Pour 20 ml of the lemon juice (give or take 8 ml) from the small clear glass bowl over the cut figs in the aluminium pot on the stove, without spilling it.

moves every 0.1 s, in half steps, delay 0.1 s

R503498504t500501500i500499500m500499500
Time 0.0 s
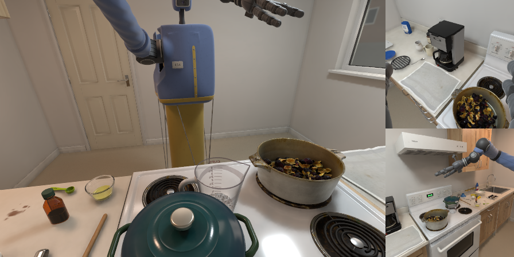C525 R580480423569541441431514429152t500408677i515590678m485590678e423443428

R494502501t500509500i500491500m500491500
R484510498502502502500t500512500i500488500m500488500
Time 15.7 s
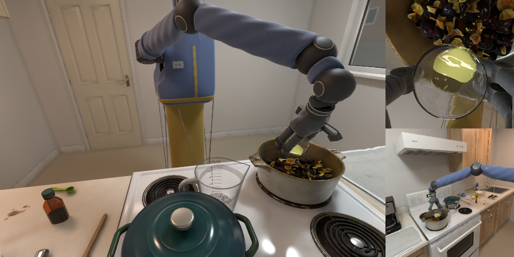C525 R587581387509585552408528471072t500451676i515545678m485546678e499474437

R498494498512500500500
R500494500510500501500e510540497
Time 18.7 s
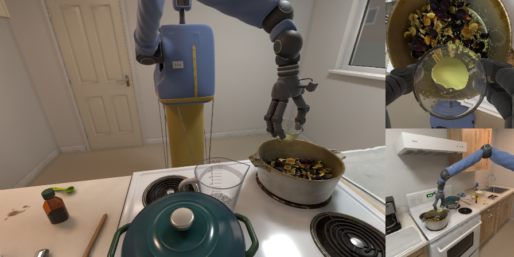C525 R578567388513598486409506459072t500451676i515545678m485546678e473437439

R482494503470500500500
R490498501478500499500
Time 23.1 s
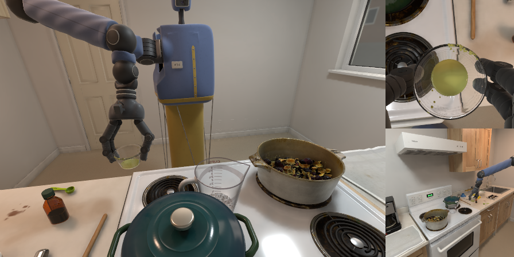C525 R443579371499592462400500502072t500451676i515545678m485546678e354459444

R412542493500508500500e440542531
R414548493e436562532
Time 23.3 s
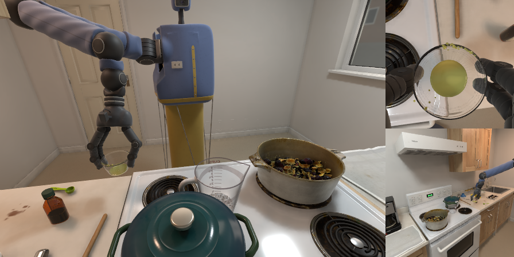C525 R433584370498592461400500505072t500451676i515545678m485546678e347463447

R422556493500504502500e436576530
R449564495
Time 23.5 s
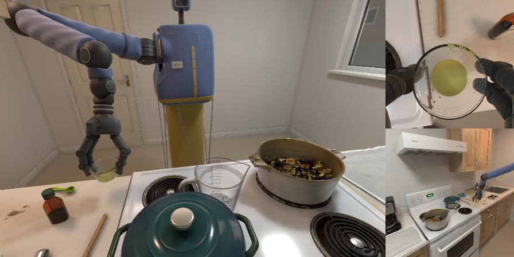C525 R423591369497592462400500507072t500451676i515545678m485546678e339469451

R478570499
R496556503498500500500
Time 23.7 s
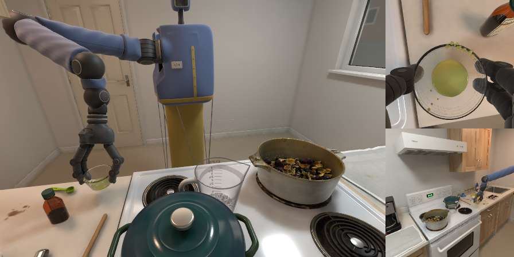C525 R418599368497592462400500508072t500451676i515545678m485546678e335476452

R503536504
R503520504
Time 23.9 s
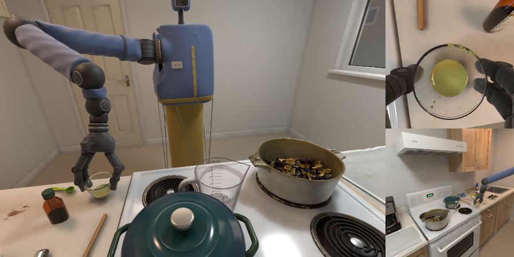C525 R418605368497592462400500508072t500451676i515545678m485546678e335480451

R501514504
R502504502
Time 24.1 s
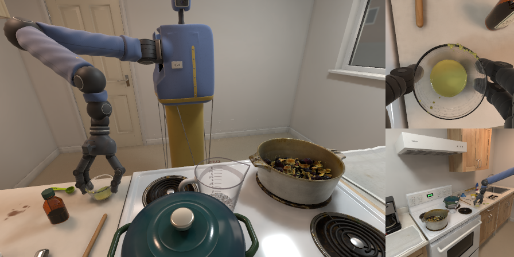C525 R418607368497592462400500508072t500451676i515545678m485546678e335482451

hold
R502500502
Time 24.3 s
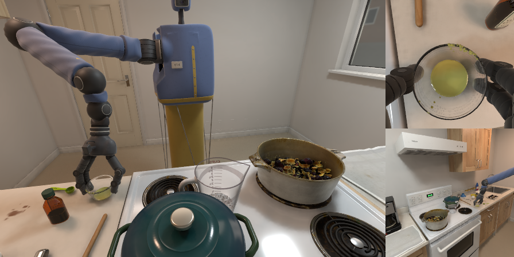C525 R418607368497592461400500508072t500451676i515545678m485546678e335482451

hold
hold
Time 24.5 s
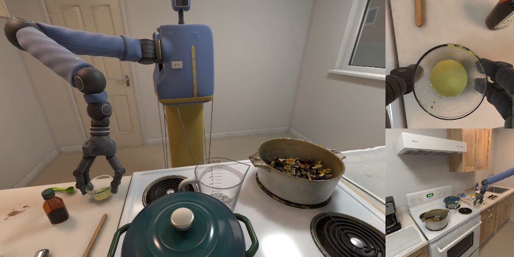C525 R418607368497592461400500508072t500451676i515545678m485546678e335482451

R502496502500500500500
hold
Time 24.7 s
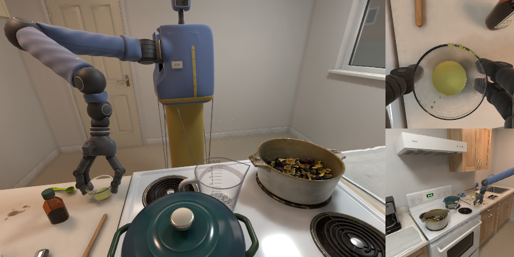C525 R418607368497592462400500508072t500451676i515545678m485546678e335482451

hold
hold
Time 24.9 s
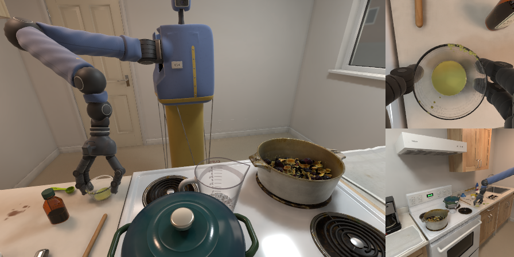C525 R418607368497592462400499508072t500451676i515545678m485546678e336482451

hold
hold
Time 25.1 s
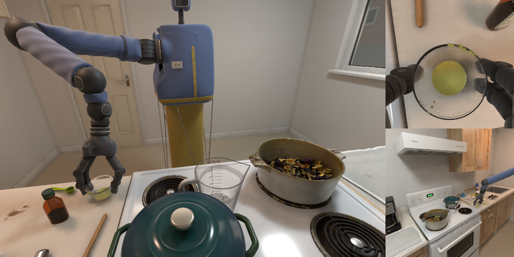C525 R418607368497592462400500508072t500451676i515545678m485546678e335482451

R502496502
hold
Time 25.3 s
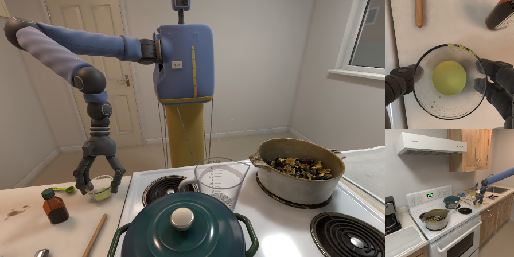C525 R418607368497592462400500508072t500451676i515545678m485546678e335482451

hold
Rt500510499i500491499m500490499
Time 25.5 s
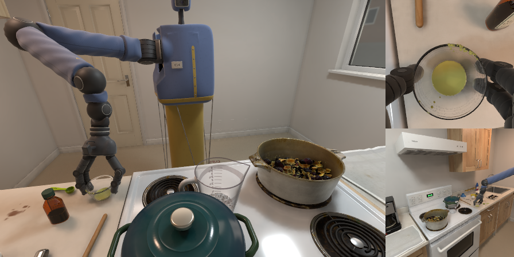C525 R418607368497592462400500508072t500451676i515545678m485546678e335482451

Rt500501500i500499500m500499500
Rt500499500i500501500m500501500
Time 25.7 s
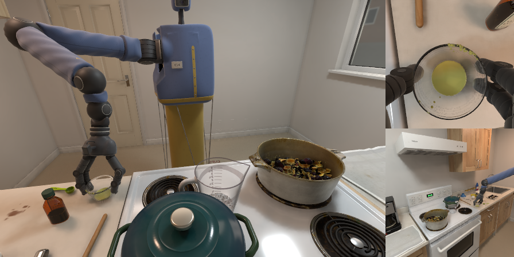C525 R418607368497592462400500508073t500450676i515545678m485546678e335482451

Rt500498500i500502500m500503500
Rt500497500i500503500m500503500
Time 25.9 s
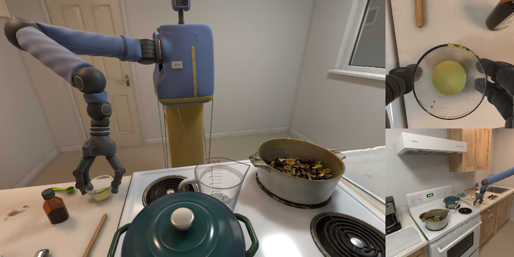C525 R418607368497592462400500508076t500449676i515546678m485548678e335482451

Rt500493500i500509500m500507500
Rt500486500i500515500m500512500
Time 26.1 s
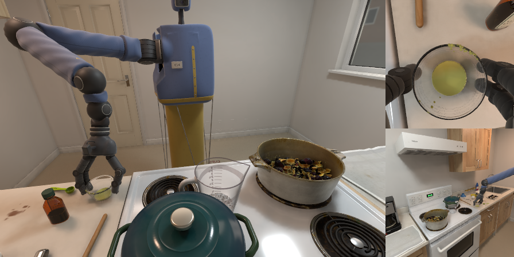C525 R418607368497592462400500508079t500447676i515548678m485550678e335482451

Rt500491500i500512500
Rt500496500i500506500
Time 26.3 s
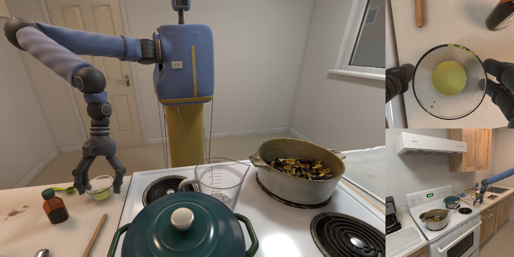C525 R418607368497592462400500508096t500439676i515558679m485557679e335482451

hold
R501494504t500495501i500506500m500507500
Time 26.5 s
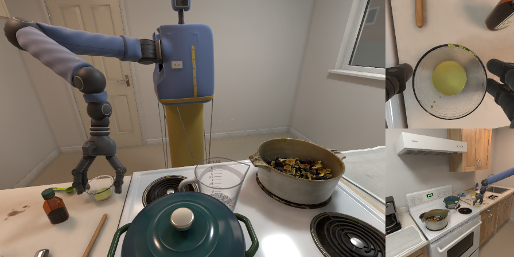C525 R418607368497592462400500508101t500437676i515561678m485560678e335482451

R501492508t500494500i500507500m500507500
R503486510
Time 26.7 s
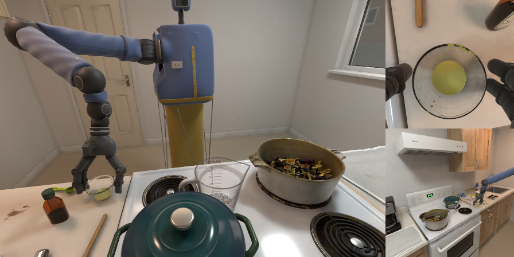C525 R418607368497592462400500508107t500434677i515564679m485564679e335482451

R503478510
R502464516
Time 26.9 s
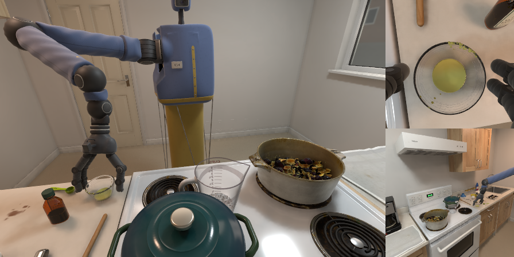C525 R418605369497592461400500508113t500432677i515567679m485567678e335482451

R504448524
R505432532
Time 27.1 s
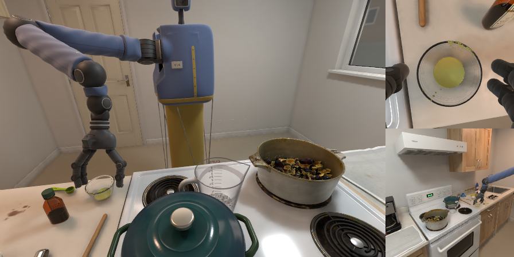C525 R418601371497592461400500508113t500431676i515567678m485567678e334480453

R505418536500500500500e482466527
R506414538e486462526
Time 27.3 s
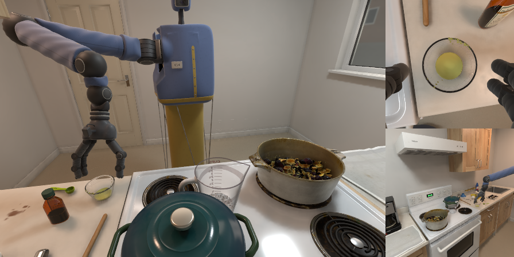C525 R418593375497592461400500508113t500431676i515567678m485567678e332477455

R507420535e487466524
R506434527e491474520
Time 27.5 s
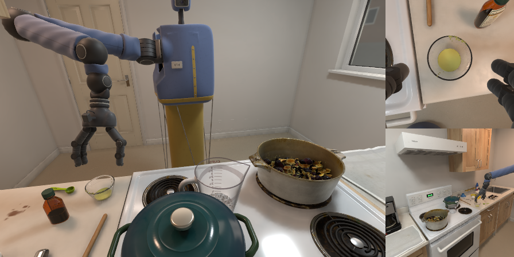C525 R419584378497592461400500507113t500431676i515567678m485567678e330473458

R503454520
R502474512
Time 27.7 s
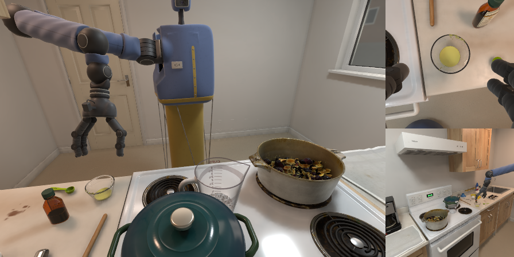C525 R419577381497592461400500507113t500431676i515567678m485567678e329469461

hold
hold
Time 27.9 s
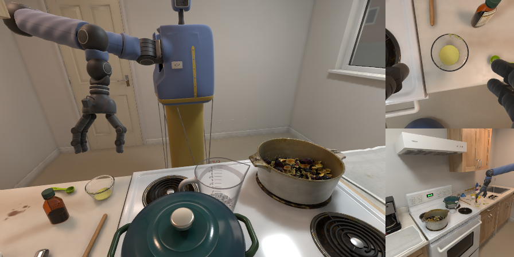C525 R419576382497592461400500508113t500431676i515567678m485567678e329468461

hold
hold
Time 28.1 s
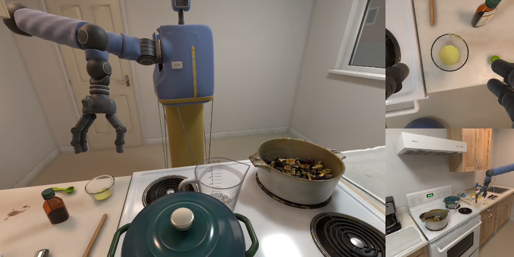C525 R419576382497592461400500508113t500431676i515567678m485567678e329468461

hold
hold
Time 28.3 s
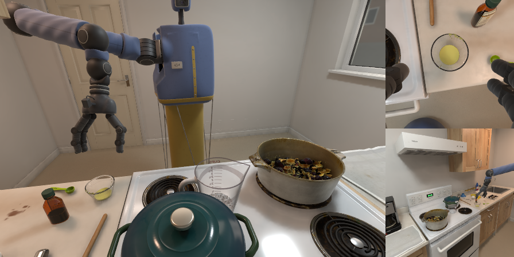C525 R419576382497592461400500508113t500431676i515567678m485567678e329468461

R504494501
hold
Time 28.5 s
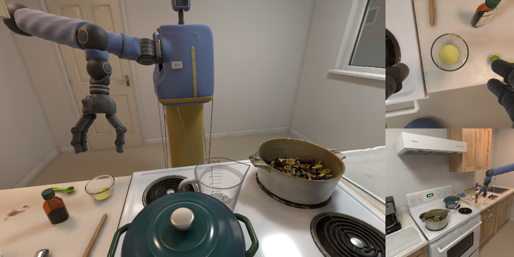C525 R419576382497592461400500508113t500431676i515567678m485567678e329468461

hold
hold
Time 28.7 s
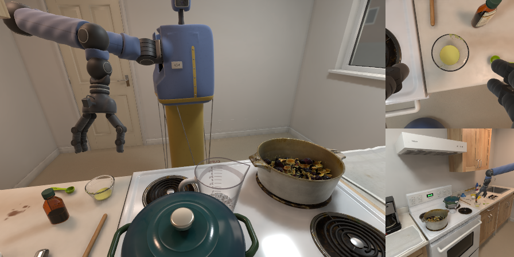C525 R419575382497592461400500508113t500431676i515567678m485567678e329468461

hold
hold
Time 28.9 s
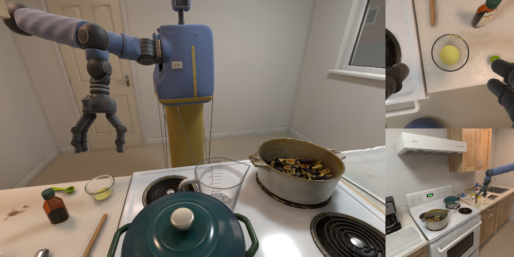C525 R419575382497592461400500508113t500431676i515567678m485567678e329468461

hold
hold
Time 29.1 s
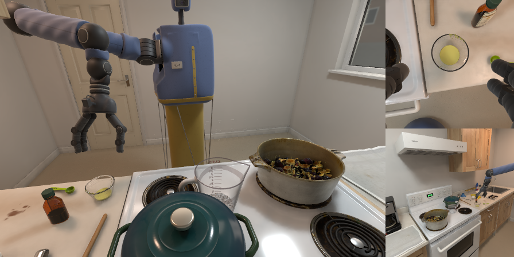C525 R419575382497592461400500508113t500431676i515567678m485567678e329468461

hold
hold
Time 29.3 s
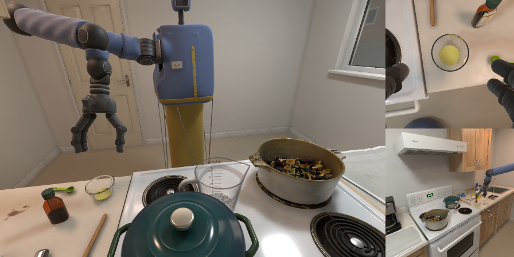C525 R419575382497592461400500508113t500431676i515567678m485567678e329468461

hold
hold
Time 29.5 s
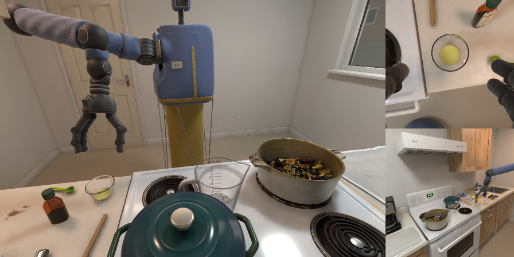C525 R419575382497592461400500508113t500431676i515567678m485567678e329468461

hold
hold
